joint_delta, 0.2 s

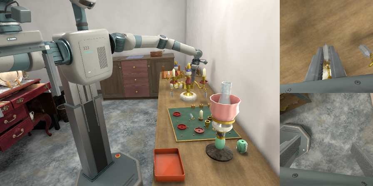R joints 106 76 -76 112 -75 115 -140, 454 -477 442, 0 0 -100, 0 -100 0, 128. L joints 64 80 -91 50 101 -74 -24, 382 847 76, -13 -2 -99, 14 -99 0, 15. Torso joints 791. Base. Camera 928 -608 594, -59 72 -37, 79 60 -9

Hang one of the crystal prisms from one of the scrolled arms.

L500499500498500500499485 B500500500
